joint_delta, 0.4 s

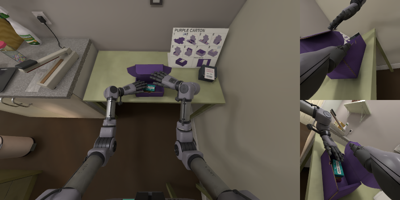R joints 22 -7 100 39 -79 -45, 594 -78 906, 26 34 -90, 54 72 43, 30, tips 56 104 74, 30 143 97, 5 154 102, -20 145 98, -44 122 85. L joints 25 1 77 57 -73 -63, 596 97 794, 16 -41 -90, -46 78 -43, 30, tips 56 -104 74, 30 -144 97, 5 -153 102, -20 -144 97, -44 -123 85. Torso joints 421. Base. Head 0 66. Camera 220 0 1511, 41 0 -91, 0 -100 0

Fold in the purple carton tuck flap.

R503493546487458533499t500500500i500499500m500500500r501499501l500499500 L499500493498498506501t501501500i500500500r500500500l500502500 B500500500
